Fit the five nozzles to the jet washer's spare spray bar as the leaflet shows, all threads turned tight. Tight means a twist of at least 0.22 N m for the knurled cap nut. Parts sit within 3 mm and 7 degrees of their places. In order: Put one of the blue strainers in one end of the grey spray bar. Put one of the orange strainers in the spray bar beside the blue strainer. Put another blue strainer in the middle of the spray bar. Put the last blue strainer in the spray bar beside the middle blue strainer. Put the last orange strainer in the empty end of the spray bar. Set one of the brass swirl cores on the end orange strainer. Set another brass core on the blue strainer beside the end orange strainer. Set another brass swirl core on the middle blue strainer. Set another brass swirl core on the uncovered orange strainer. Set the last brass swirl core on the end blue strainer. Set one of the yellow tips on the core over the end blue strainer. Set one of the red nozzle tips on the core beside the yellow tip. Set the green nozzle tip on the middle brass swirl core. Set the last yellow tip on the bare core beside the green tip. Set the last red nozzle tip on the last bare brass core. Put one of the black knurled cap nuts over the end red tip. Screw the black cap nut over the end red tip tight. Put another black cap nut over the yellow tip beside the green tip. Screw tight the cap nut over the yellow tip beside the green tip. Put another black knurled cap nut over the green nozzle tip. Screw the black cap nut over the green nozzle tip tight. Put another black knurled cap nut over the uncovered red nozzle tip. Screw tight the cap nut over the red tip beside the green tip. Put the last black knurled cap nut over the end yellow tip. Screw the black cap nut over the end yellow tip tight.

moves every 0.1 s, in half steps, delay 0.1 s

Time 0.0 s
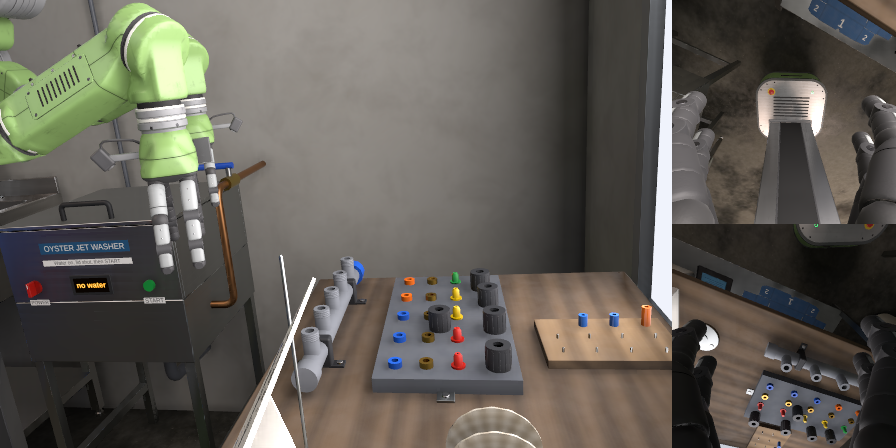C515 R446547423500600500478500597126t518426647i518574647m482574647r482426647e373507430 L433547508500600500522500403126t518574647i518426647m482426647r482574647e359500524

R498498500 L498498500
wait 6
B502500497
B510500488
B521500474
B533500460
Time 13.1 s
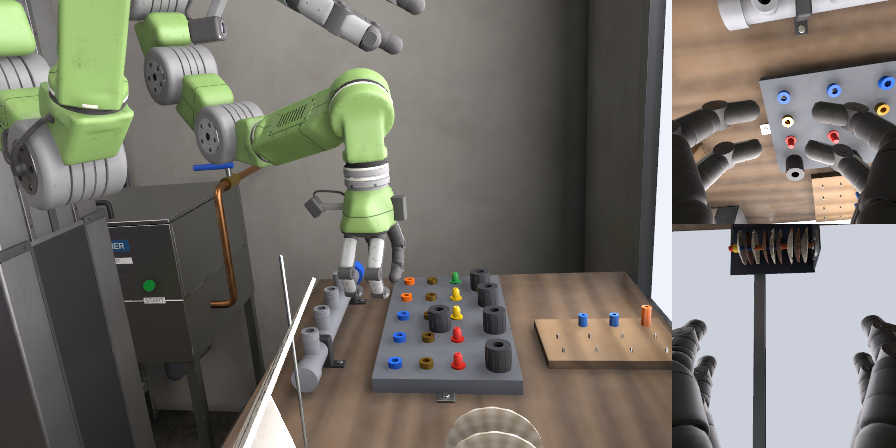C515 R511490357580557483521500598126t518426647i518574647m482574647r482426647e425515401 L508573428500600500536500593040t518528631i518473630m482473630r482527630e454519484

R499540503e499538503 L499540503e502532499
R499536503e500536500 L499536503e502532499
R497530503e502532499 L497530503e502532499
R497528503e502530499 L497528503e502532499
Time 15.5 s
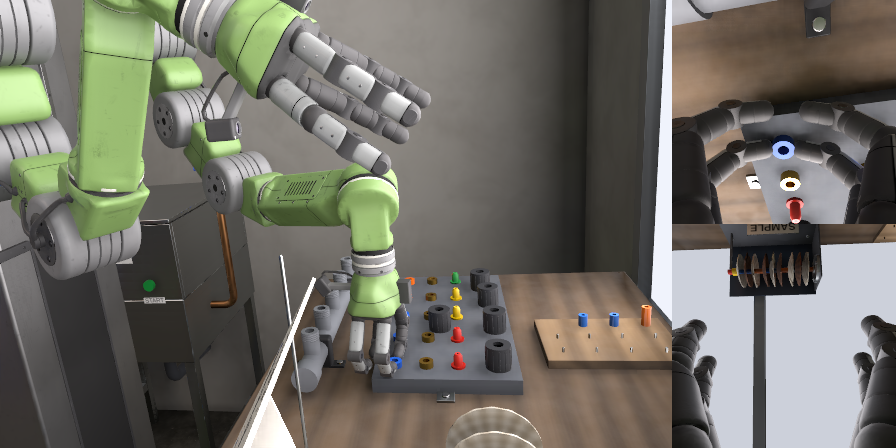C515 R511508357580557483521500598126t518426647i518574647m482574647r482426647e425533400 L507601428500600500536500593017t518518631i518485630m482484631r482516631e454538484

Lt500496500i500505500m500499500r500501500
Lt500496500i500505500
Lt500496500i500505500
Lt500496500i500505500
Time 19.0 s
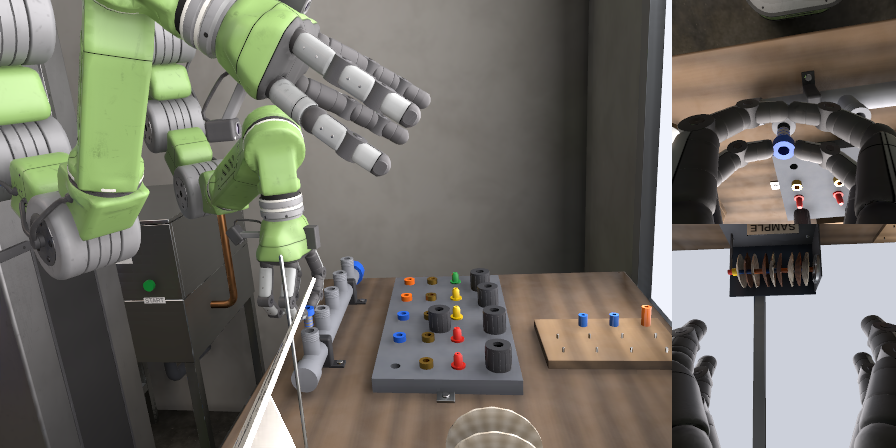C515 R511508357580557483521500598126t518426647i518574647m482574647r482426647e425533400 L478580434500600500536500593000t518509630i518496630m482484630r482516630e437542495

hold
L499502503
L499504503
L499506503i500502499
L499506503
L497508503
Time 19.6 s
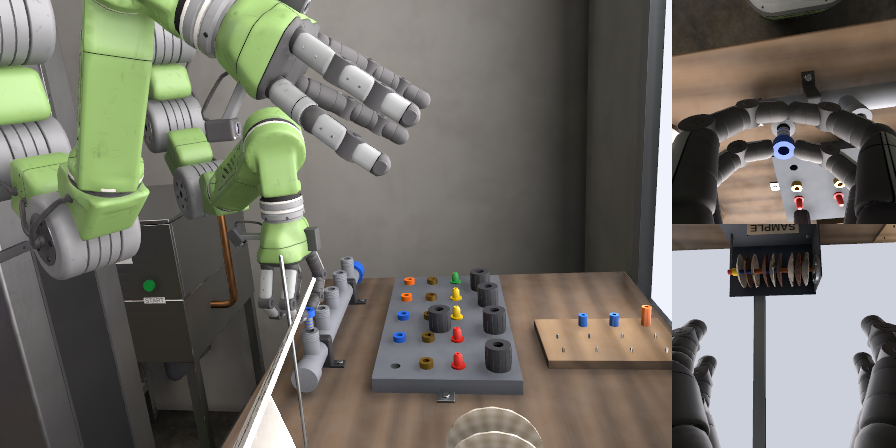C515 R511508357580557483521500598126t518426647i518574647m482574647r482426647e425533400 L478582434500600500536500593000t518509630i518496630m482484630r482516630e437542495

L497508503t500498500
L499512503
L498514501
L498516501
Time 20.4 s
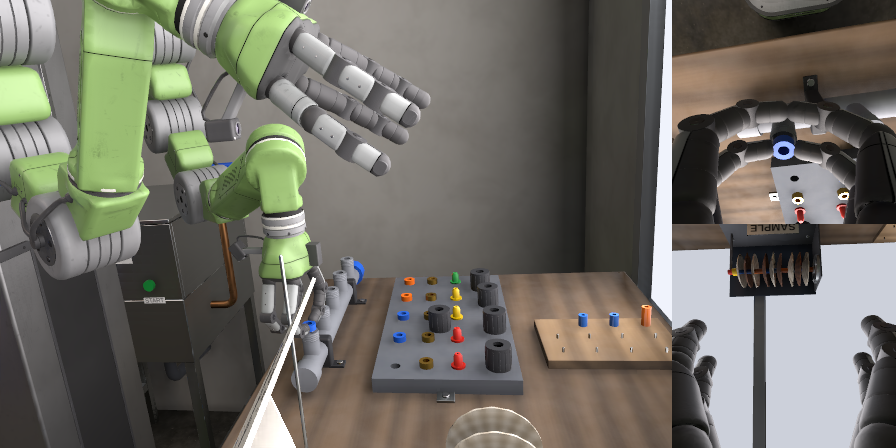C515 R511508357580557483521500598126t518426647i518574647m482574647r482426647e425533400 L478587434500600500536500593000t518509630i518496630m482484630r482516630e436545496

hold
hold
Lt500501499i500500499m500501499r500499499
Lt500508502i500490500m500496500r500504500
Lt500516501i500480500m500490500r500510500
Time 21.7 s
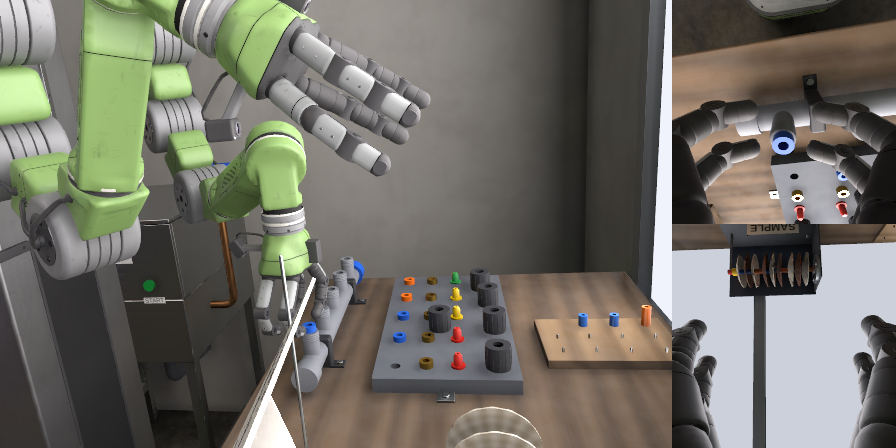C515 R511509357580557483521500598126t518426647i518574647m482574647r482426647e425533400 L478584434500600500536500593040t518528630i518472631m482472631r482528631e437544496

L525488535
L541494555
L552496568
L558498578
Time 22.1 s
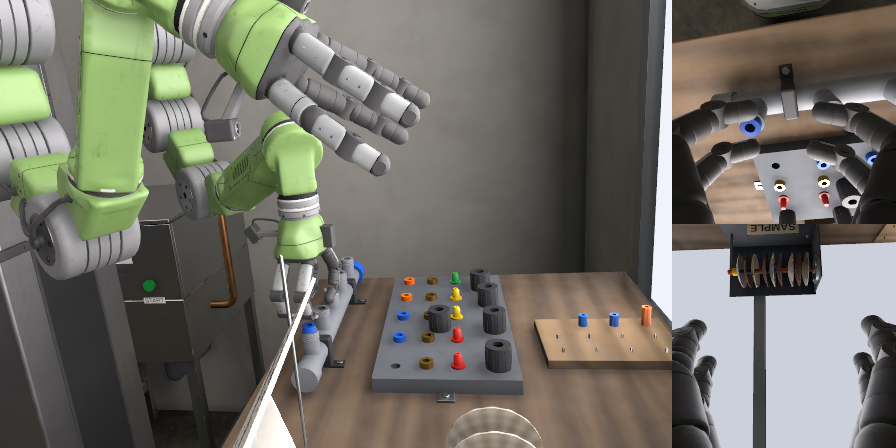C515 R511508357580557483521500598126t518426647i518574647m482574647r482426647e425533400 L486582444500600500536500593040t518528630i518472631m482472631r482528631e438543500

L564500587
L567504590
L567506590
L567508590
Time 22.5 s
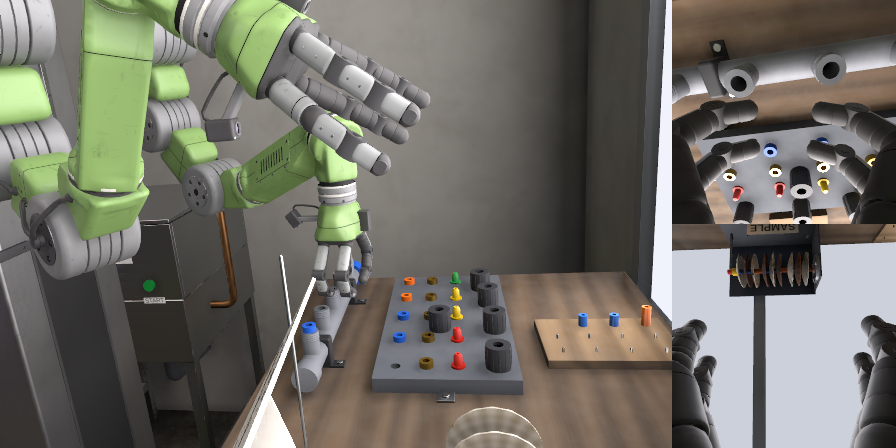C515 R511508357580557483521500598126t518426647i518574647m482574647r482426647e425533400 L500583463500600499536501593040t518528630i518472631m482472631r482528631e440543506

L567510588
L562514581
L554518573
L543522556
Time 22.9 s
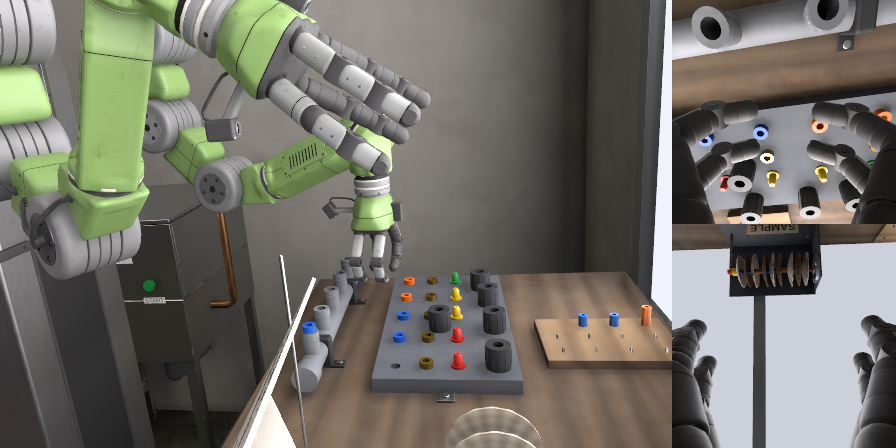C515 R511508357580557483521500598126t518426647i518574647m482574647r482426647e425533400 L514586480499600499536501593040t518528630i518472631m482472631r482528631e445543509

L531522541
L517520526
L507514512
L501508504
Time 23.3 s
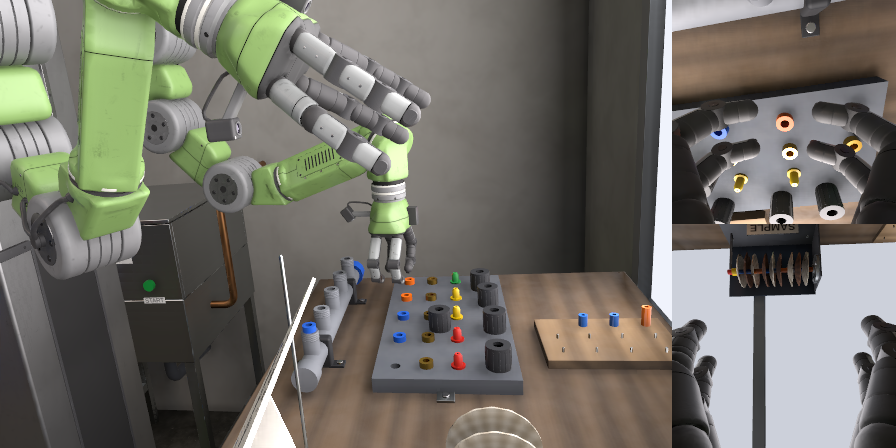C515 R511508357580557483521500598126t518426647i518574647m482574647r482426647e425533400 L519591486500600500536500593040t518528630i518472631m482472631r482528631e447544510

hold
hold
hold
L499512503t500495500i500503500m500503500r500497500
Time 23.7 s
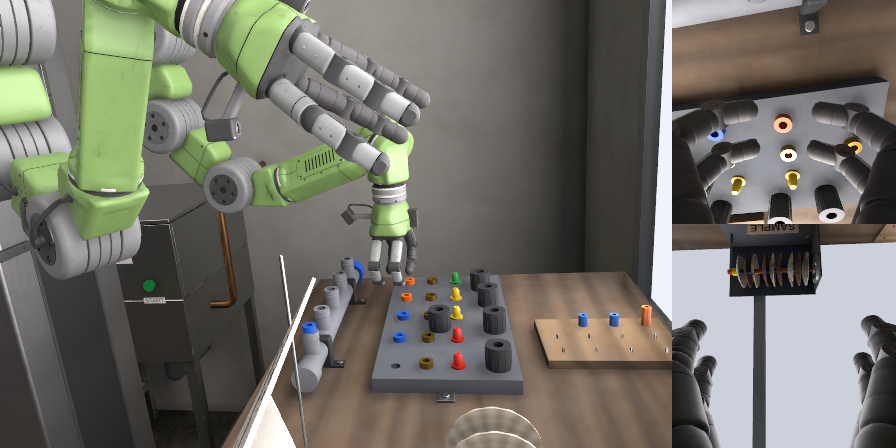C515 R511508357580557483521500598126t518426647i518574647m482574647r482426647e425533400 L519591486500600500536500593040t518528630i518472631m482472631r482528631e447544510

L496526501500502500500t500493500i500505500m500505500r500495500
L496532501i500505500m500505500r500495500
L498532501500500500500i500505500m500505500r500495500
L498528501i500505500m500505500r500495500
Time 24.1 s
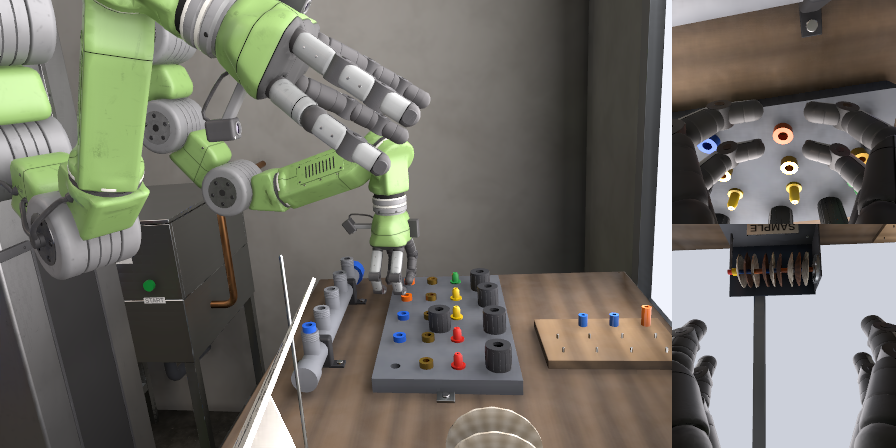C515 R511508357580557483521500598126t518426647i518574647m482574647r482426647e425533400 L519598486500600500537500593028t518522630i518478631m482477631r482523631e447546511

L498520501t500499500i500505500m500505500r500495500
L498512501t500498500i500505500m500505500r500495500
L499506503t500497500i500505500m500505500r500495500
L499504503t500496500i500505500m500505500r500495500
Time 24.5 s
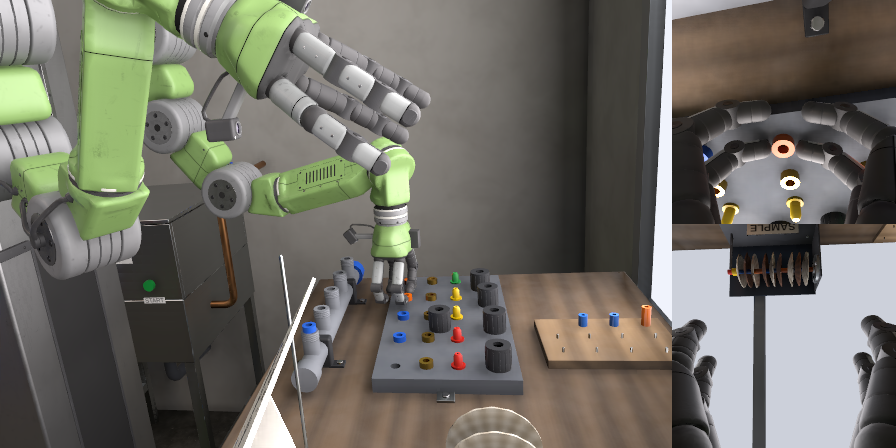C515 R511508357580557483521500598126t518426647i518574647m482574647r482426647e425533400 L519601486500600500537500593020t518519631i518484631m482483631r482517631e446546511

Lt500496500i500505500m500501500r500499500
Lt500496500i500505500r500501500
Lt500496500i500505500
Lt500496500i500505500
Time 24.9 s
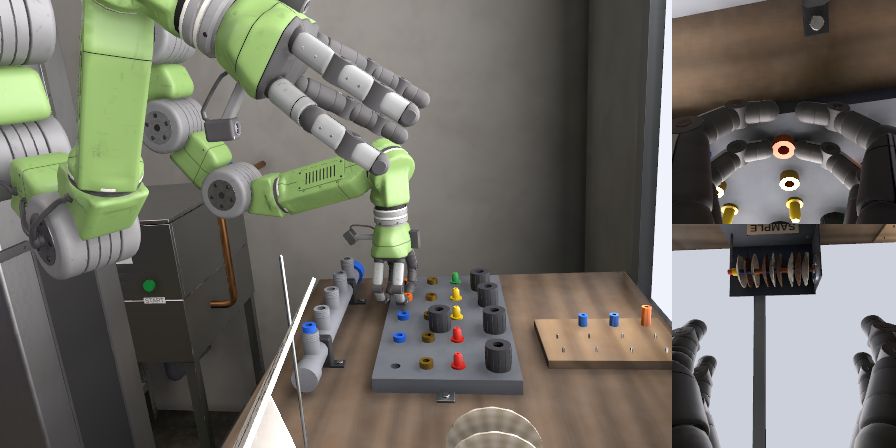C515 R511508357580557483521500598126t518426647i518574647m482574647r482426647e425533400 L519601486500600500537500593009t518514631i518489631m482484631r482517630e446547511

Lt500496500i500505500
Lt500496500i500505500
Lt500496500
Lt500496500
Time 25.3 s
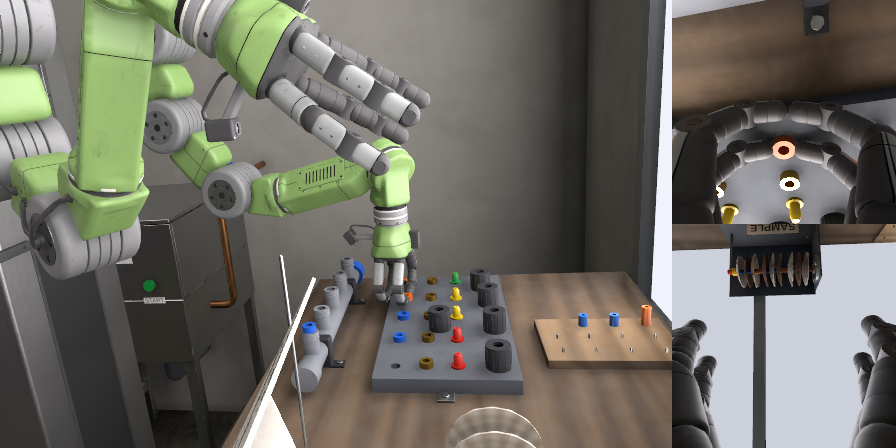C515 R511508357580557483521500598126t518426647i518574647m482574647r482426647e425533400 L519601486500600500537500593000t518509631i518495631m482484630r482517630e446547511

Lt500496500
Lt500496500
Lt500501499i500503498m500501499r500499499
Lt500499498i500506496m500505498r500495498
Lt500497497i500509494m500508497r500492497
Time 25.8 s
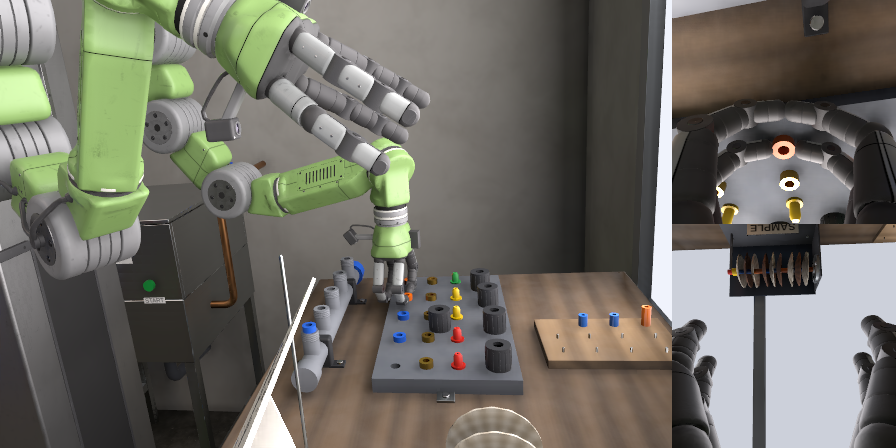C515 R511508357580557483521500598126t518426647i518574647m482574647r482426647e425533400 L519601486500600500537500593000t518508631i518495631m482484630r482517630e446547511

Lt500495497i500509494m500509496r500492496
L498498501
L498496501i500508495r500493497
L498490501
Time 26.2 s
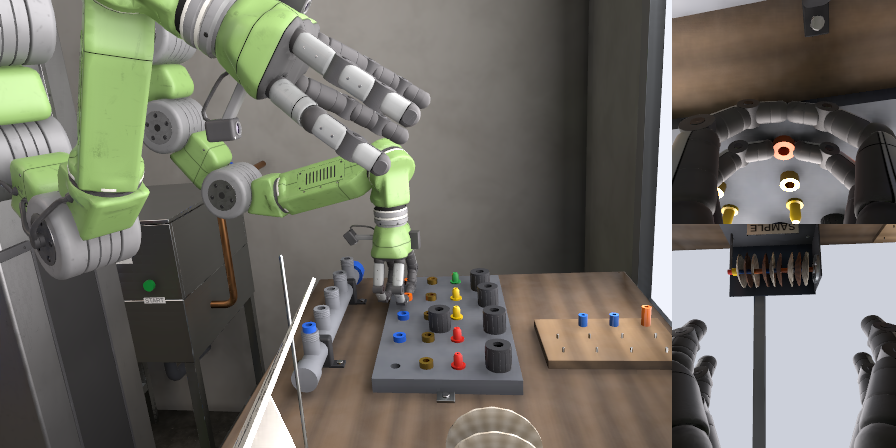C515 R511508357580557483521500598126t518426647i518574647m482574647r482426647e425533400 L519601486500600500537500593000t518508630i518496630m482485630r482515630e446547511

L498480501
L499472503m500507497
L499462503
L498456501
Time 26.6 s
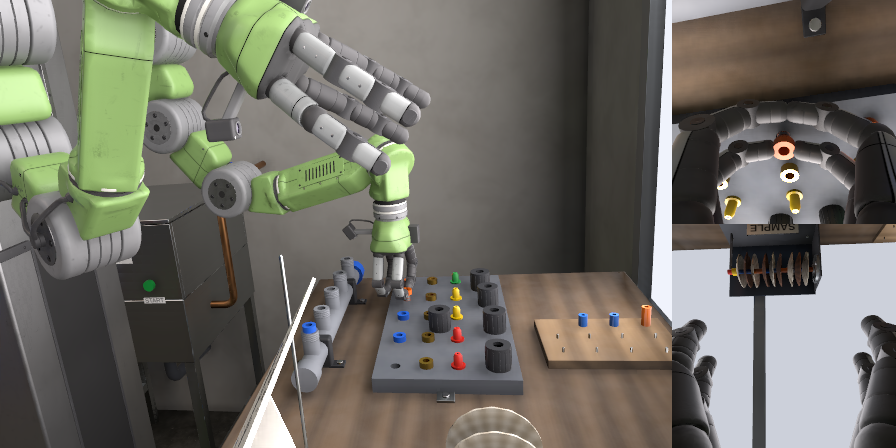C515 R511508357580557483521500598126t518426647i518574647m482574647r482426647e425533400 L519597486500600500537500593000t518508630i518496630m482485630r482515630e447545511

L491452493t500500499i500502499m500502500r500498500
L481452484
L462456468m500502499r500498499
L443460454
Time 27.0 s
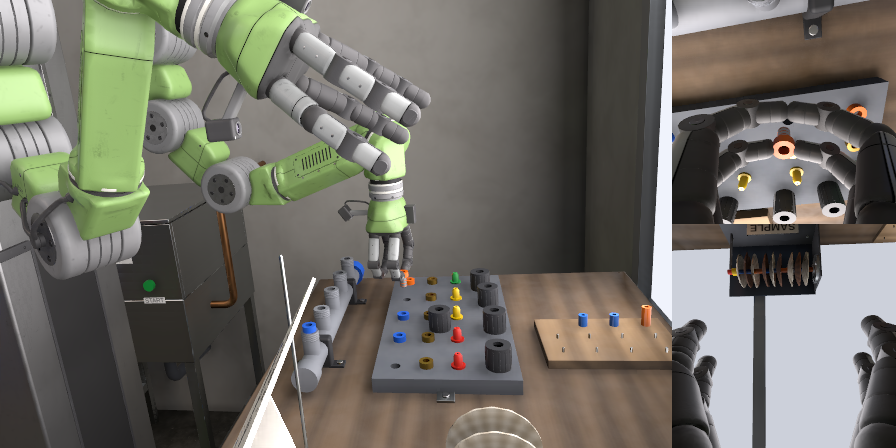C515 R511508357580557483521500598126t518426647i518574647m482574647r482426647e425533400 L516587483500600500537500593000t518509630i518496630m482485631r482516631e445543510

L430468442
L423476436t500499500
L420482433
L422488432
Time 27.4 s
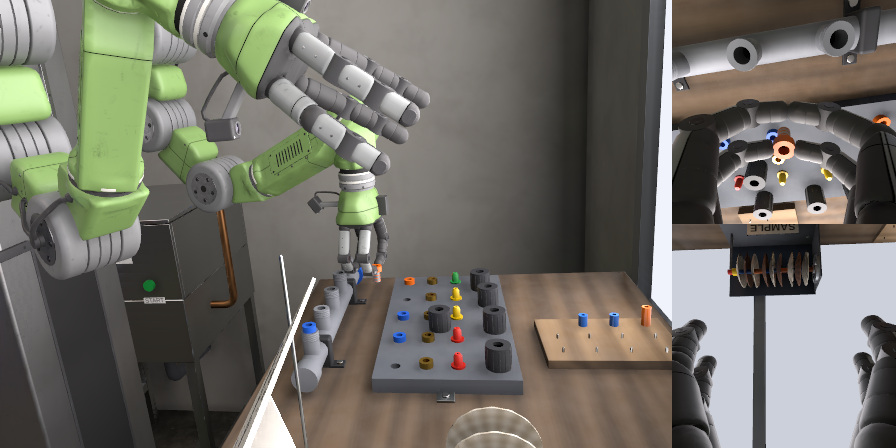C515 R511508357580557483521500598126t518426647i518574647m482574647r482426647e425533400 L501580470501600500537499593000t518509630i518496630m482485630r482516630e438542508

L427494439t500499499
L436498446
L446502457
L459502467
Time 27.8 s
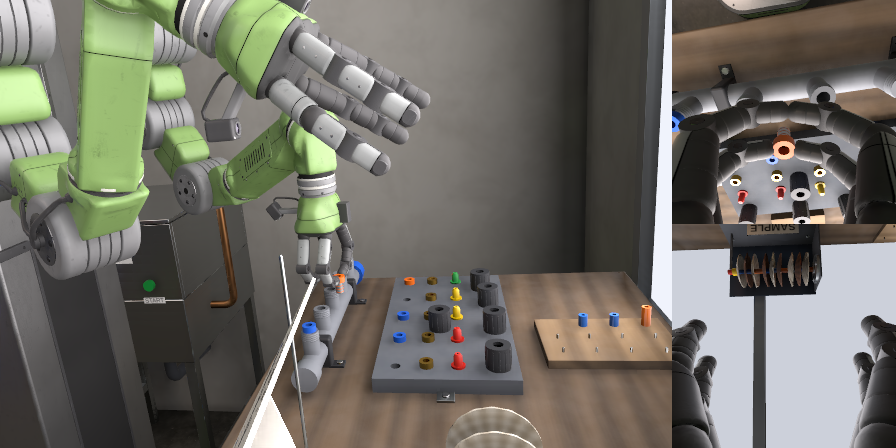C515 R511508357580557483521500598126t518426647i518574647m482574647r482426647e425533400 L487579458500600501537499593000t518509630i518496630m482485630r482516630e433543507

L475504480
L486504491
L492502497
hold
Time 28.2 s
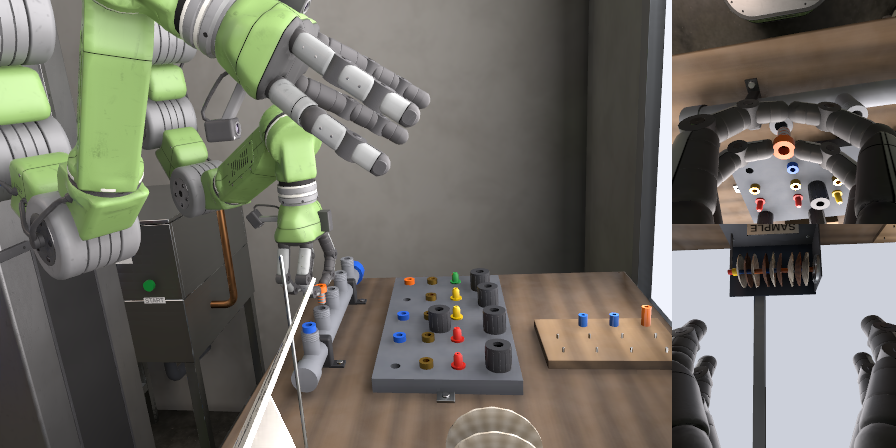C515 R511508357580557483521500598126t518426647i518574647m482574647r482426647e425533400 L482580453500600500537500593000t518509630i518496630m482485630r482516630e433544507

hold
hold
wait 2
L499502503
L499506503
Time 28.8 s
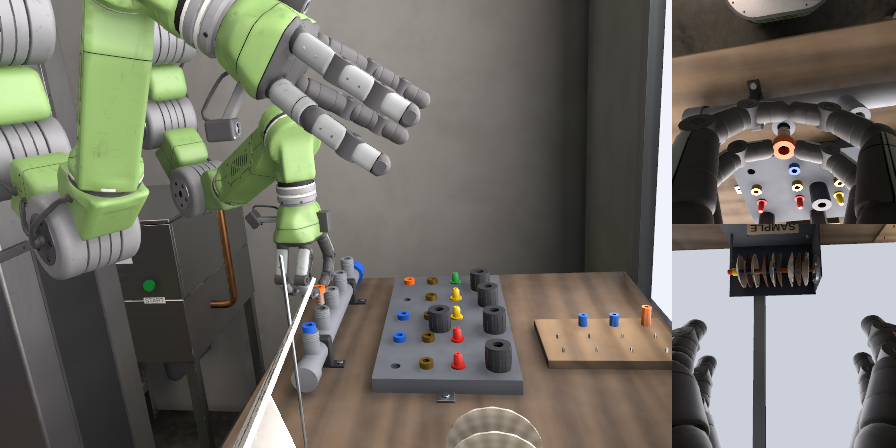C515 R511508357580557483521500598126t518426647i518574647m482574647r482426647e425533400 L482581453500600500537500593000t518509630i518496630m482485630r482516630e433544507

L499506503
L498506501e501498502
L498506501e501496502
L499508503e499496503
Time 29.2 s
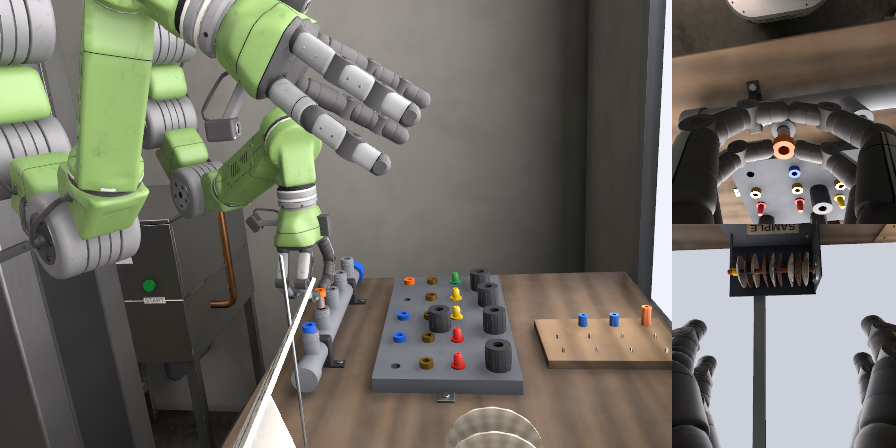C515 R511508357580557483521500598126t518426647i518574647m482574647r482426647e425532401 L482582453500600500537500593000t518509630i518496630m482485630r482516630e432544507

L499512503e499502503
L499516503e499504503
L498516501e501506502
L499514503t500498500e501506502
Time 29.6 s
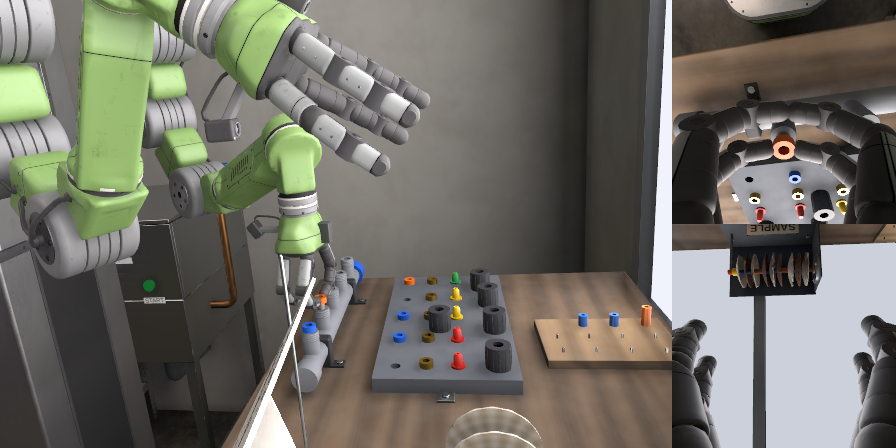C515 R511508357580557483521500598126t518426647i518574647m482574647r482426647e425532401 L482585453500600500537500593000t518509630i518496630m482485630r482516630e432545507

L499510503e501504502
L499506503e501502502
hold
Lt500499499
